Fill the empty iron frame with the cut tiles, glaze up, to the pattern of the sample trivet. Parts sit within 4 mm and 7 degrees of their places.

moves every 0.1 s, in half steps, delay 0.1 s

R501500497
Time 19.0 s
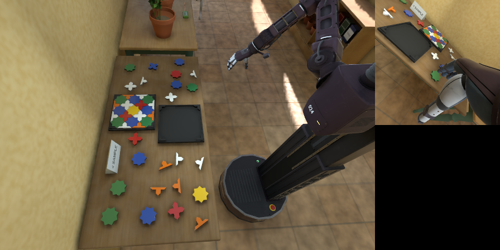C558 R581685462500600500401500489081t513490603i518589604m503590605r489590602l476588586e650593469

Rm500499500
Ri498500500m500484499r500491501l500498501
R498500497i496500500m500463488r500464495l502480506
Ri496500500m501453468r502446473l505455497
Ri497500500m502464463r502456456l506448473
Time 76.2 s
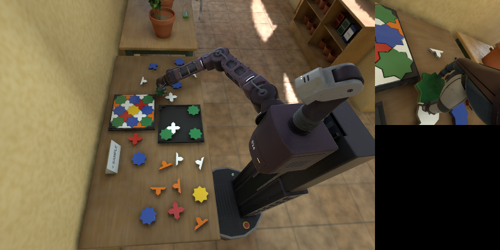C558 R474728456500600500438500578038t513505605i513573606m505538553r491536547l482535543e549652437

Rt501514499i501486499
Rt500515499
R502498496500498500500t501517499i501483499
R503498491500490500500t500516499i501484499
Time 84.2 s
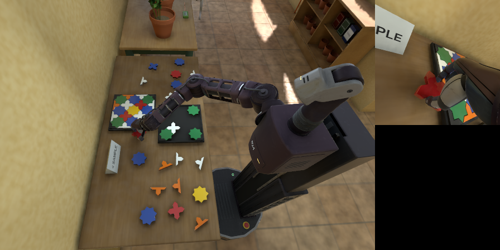C558 R453732386499600501410499544019t513517604i513561605m505537555r492534550l482533545e527664417

R579498551499432498500t501513497i501487497m500501498l500501498
R578500550499432498500t501515497i501485497r500501498
R579500551499432498500t501514497i502486497
R576500551499434498500t501513497i502487497r500501499l500501499
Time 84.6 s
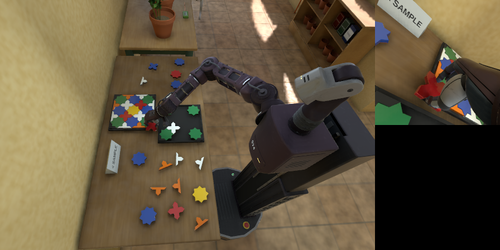C558 R467732396500600501400500501019t513517604i512561605m505537553r492535548l482534543e540658430

R563498542498446501500t501511498i502489498e544454531
R547498531498458501500t501509498i501491498
R542498528500462500500
R541500526500464500500
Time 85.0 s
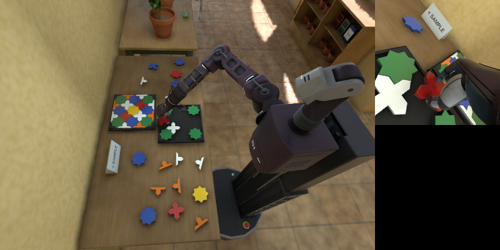C558 R481731405500600500408500461020t513517604i513561605m505538553r492536547l482535543e551649438

R539502527500466500500t501510498i501490498
R541504526500464500500t501513497i502487497
R539504523500464500500t501515497i502486497
R531504518500470500500
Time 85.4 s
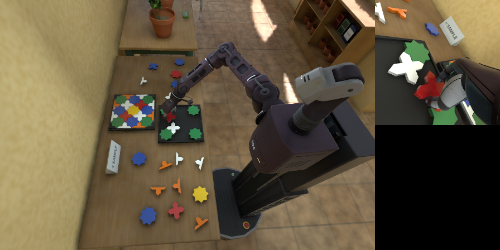C558 R489732412500600500422500438020t513517604i513561605m505538553r492536547l482535543e556647440

R522502512500480500500
R512500504500490500500
R503500501500496500500
hold
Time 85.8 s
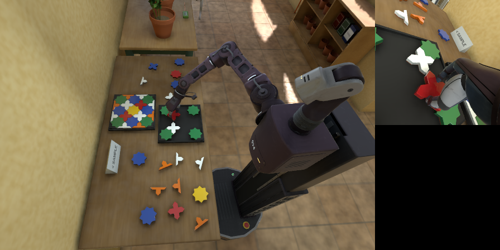C558 R494733415500600500433500426019t513517604i513561605m505538553r492536547l482535542e558647441

Rt501513498i501487497
R501498497
hold
R501504497t500511498i501489498
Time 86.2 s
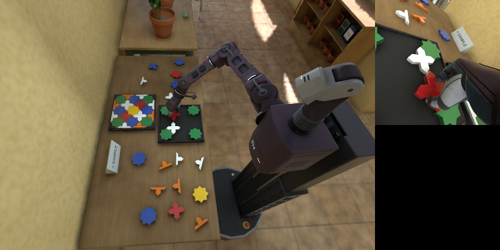C558 R494733415500600500433500426019t513517605i512561605m505538553r492536547l482535542e558647441

R501516497t500509498i501491498
R499520498t500507499i501493499m500500501l500500501
R497514499t500505499i501494499r500500501
R497508499m500500502r500500502l501500502
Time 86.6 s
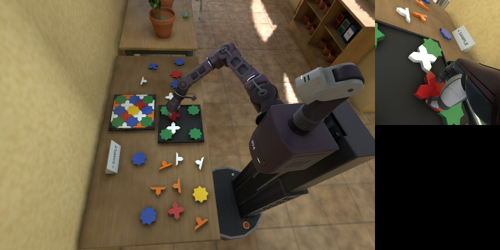C558 R494737415500600500433500426020t513517605i512561605m505538553r492536547l482535543e557649440

R497504502
R498502501t500503500i500497500r499500500l500500501
Rt500501500i500501500m500500499r500500499l499500499
Rt500498500i500503500
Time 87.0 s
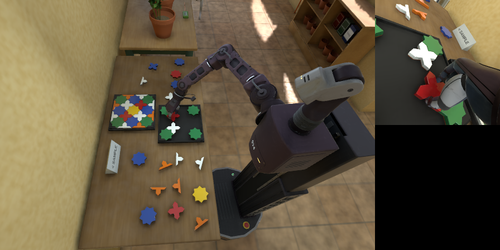C558 R494738416500600500433500426021t512516605i512561605m505538554r491536548l482535544e556649440

Rt500496500i500505500l500500499
Rt500495500i500505500m500499502r500500501l500500501
Rm500500505r500500503
Rt500498500m500500505r500499503l501499504
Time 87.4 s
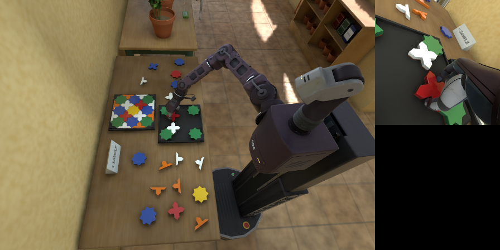C558 R494738416500600500433500426028t512511605i512567605m505537556r492536549l481535544e556649440

Rm500500505l501499503
Rm500499504r500498503
Rm500499503r500498503l500500501
Rm500500502l500500501
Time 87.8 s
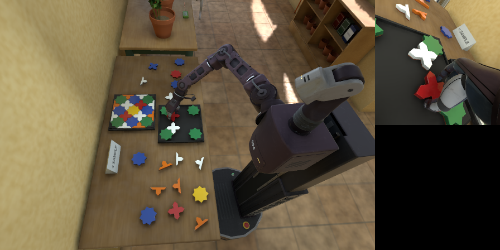C558 R494738416500600500433500426029t512511605i512567605m505536561r492533553l482534547e556649440

Rt500501500r500500502l500500501
Rl500500501
R501490497l500500501
R501478497t500499500i500501500r500501501l501499502
R502474489
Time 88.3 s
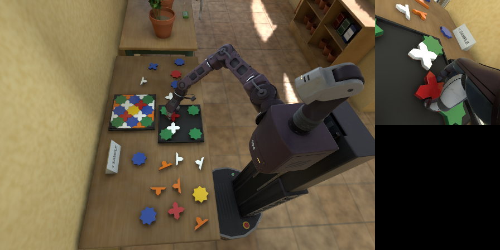C558 R494736416500600500433500426028t512511605i512567605m505537562r492533555l482534549e557648440

R502478475
R503486446500498500500
R504494414
R503498391500498500500
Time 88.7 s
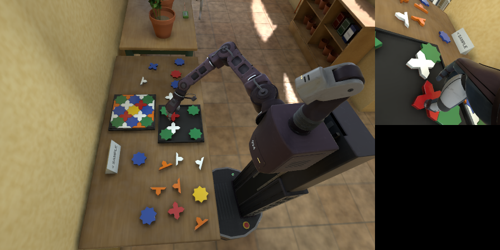C558 R494733408500600500433500425029t512510605i512568605m505537562r492534555l482533550e557647440

R506498377500496500500
R507498371500496500500
R507498371500496500500
R507500371
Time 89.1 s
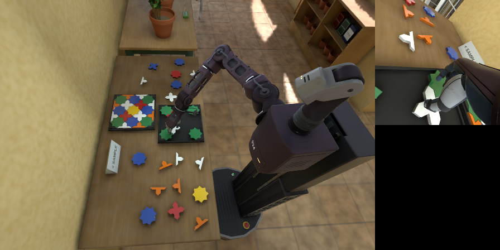C558 R496733381500600500436500423029t512510605i512568605m505537562r492534555l482533550e547651436

R505500372500498500500
R505498372500496500500
R506498374
R507500371498498501500
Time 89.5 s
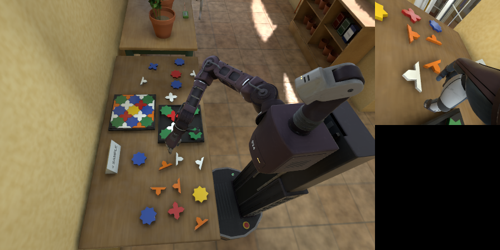C558 R497732354500600501438501422029t512510605i512568605m505537562r492534555l482533550e535663425

R507500371498496501500
R506498374
R508500373500496500500e448542405
R506500374500496500500e452534397
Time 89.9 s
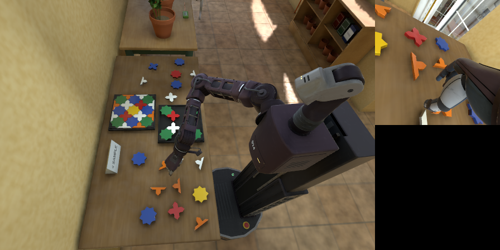C558 R498733329500600500439500421029t512510605i512568605m505537562r492534555l482533550e527672411

R506498374501496502500e460532392
R507502379499496503500e470528393
R506510389498496501500
R507514412
